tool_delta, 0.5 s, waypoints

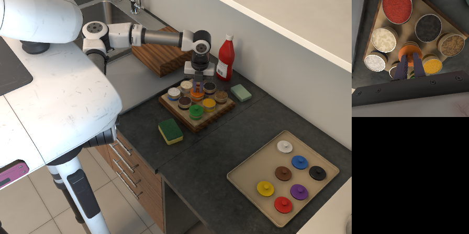R 95 865 922, 0 100 0, 99 0 -11, 14. Base. Camera 951, 1 75 67, 100 -1 0

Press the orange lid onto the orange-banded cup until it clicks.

R500500504500500500520
